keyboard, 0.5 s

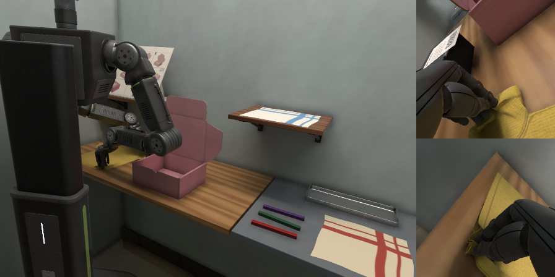R -457 512 1131, -1 100 1, -83 -2 55, 0, tips 13 34 105, 18 44 106, 3 41 106, -11 38 102, -23 40 92. L -287 506 1292, 9 100 -3, -93 9 35, 0, tips 11 -46 102, 19 -43 106, 3 -38 104, -11 -38 102, -24 -40 92. Base. Camera 528, 2 29 96, 100 -7 0

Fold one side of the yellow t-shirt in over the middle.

R> a2 r7 w2 l1 L> a15 r23 w8 k4 e2 l9 thumb 0 2 3
